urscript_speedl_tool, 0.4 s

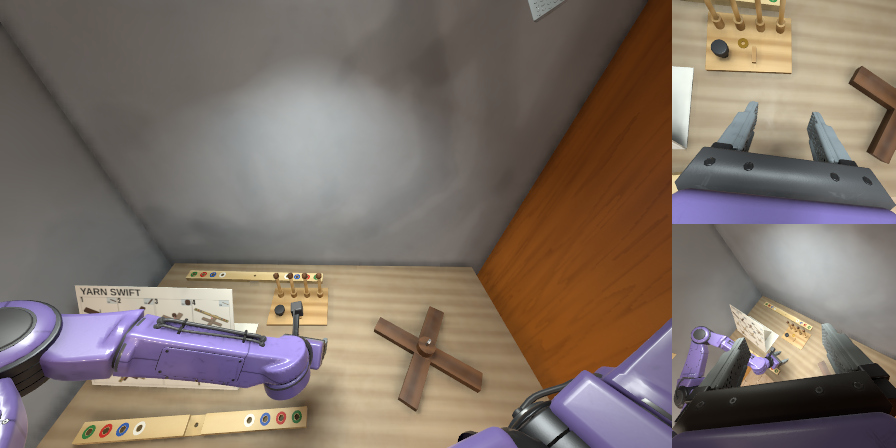R 171 -42 278, -61 62 50, 72 15 68, 94. L -68 602 258, 9 84 54, 99 0 -16, 66. Base. Camera 1565, 0 63 78, 100 0 0

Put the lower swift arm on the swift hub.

speedl(in_tool([0.000, 0.000, 0.000, 0.00, 0.00, 0.00]), a=5) # right
rq_move(0) # right
speedl(in_tool([0.000, 0.000, 0.000, 0.00, 0.00, 0.00]), a=5) # left
rq_move(77) # left
set_base([-0.009, 0.000, 0.134])
